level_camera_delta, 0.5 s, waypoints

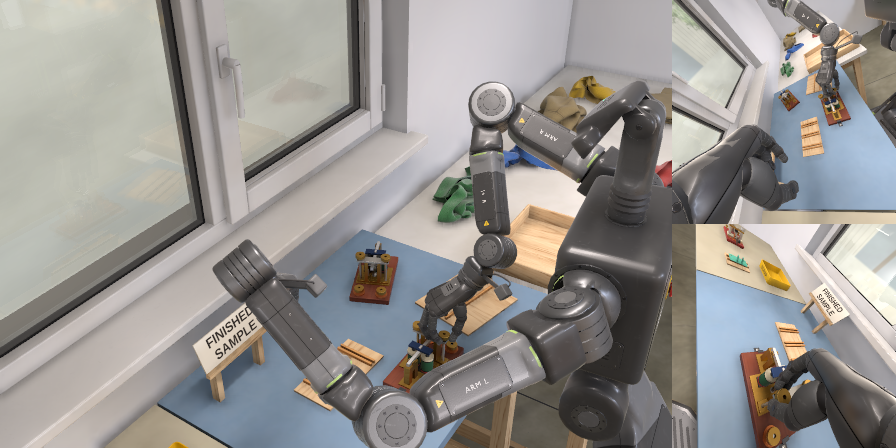R 192 1069 1194, -1 100 -2, -98 -1 -17, 17, tips 21 29 124, 23 58 124, 7 66 126, -10 43 56, -22 42 51. L -114 823 953, 0 100 1, -25 1 -97, 17, tips 15 -24 124, 15 -69 126, 7 -43 74, -10 -40 66, -21 -40 59. Base. Camera 1167, -2 54 84, 100 4 0

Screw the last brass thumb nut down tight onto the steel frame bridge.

R500502505501630498501t493499500i501507501m498497498r500497509l501498508 L498501500500500500501t500500500i500500500m500500499r500500500l500500500 B500500501
